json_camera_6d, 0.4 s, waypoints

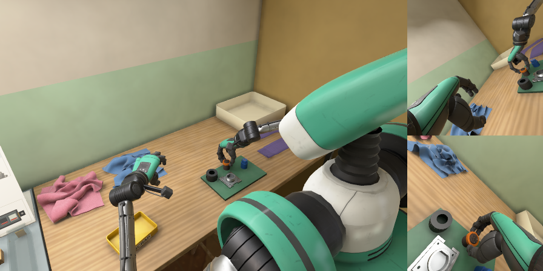R 102 113 1056, 3 83 56, -68 -39 62, 28, tips 15 26 124, 24 68 125, 6 68 125, -10 40 60, -21 39 54. L -152 127 837, 11 37 92, -13 93 -35, 54, tips 15 -12 124, 24 -81 126, 6 -81 125, -10 -40 66, -22 -39 59. Base. Camera 1530, -2 -83 -55
{"right": {"position": [0.102, 0.113, 1.056], "rotation": [-0.732, 0.399, -0.552, -0.680, -0.389, 0.621], "gripper": 0.028, "thumb": [0.015, 0.026, 0.124], "index": [0.024, 0.068, 0.125], "middle": [0.006, 0.068, 0.125], "ring": [-0.010, 0.040, 0.060], "little": [-0.021, 0.039, 0.054]}, "left": {"position": [-0.152, 0.127, 0.837], "rotation": [0.986, 0.079, -0.145, -0.126, 0.926, -0.355], "gripper": 0.054, "thumb": [0.015, -0.012, 0.124], "index": [0.024, -0.081, 0.126], "middle": [0.006, -0.081, 0.125], "ring": [-0.010, -0.040, 0.066], "little": [-0.022, -0.039, 0.059]}, "base": [0.000, 0.000, 0.000]}

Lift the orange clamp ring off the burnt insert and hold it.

{"right": {"position": [0.101, 0.109, 1.054], "rotation": [-0.733, 0.398, -0.552, -0.680, -0.390, 0.621], "gripper": 0.013, "thumb": [0.016, 0.040, 0.120], "index": [0.023, 0.061, 0.124], "middle": [0.006, 0.063, 0.123], "ring": [-0.010, 0.042, 0.056], "little": [-0.021, 0.040, 0.052]}, "left": {"position": [-0.152, 0.127, 0.837], "rotation": [0.986, 0.079, -0.145, -0.126, 0.926, -0.355], "gripper": 0.053, "thumb": [0.015, -0.012, 0.124], "index": [0.024, -0.081, 0.126], "middle": [0.006, -0.081, 0.125], "ring": [-0.010, -0.040, 0.065], "little": [-0.021, -0.039, 0.059]}, "base": [0.000, 0.000, 0.000]}
